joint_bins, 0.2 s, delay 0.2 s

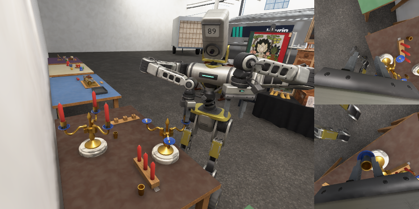R joints 101 19 -102 119 -87 78 143, 318 -22 973, 3 -1 -100, 70 71 1, 28. L joints 114 49 -95 95 107 -102 -98, 450 240 1131, 0 0 -100, 57 -82 0, 48. Torso joints 438. Base. Camera 1133 344 1418, -75 -53 -38, -59 81 4

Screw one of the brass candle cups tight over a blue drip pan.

128 127 128 128 128 128 132 47 128 128 128 128 128 128 128 111 128 128 128 128
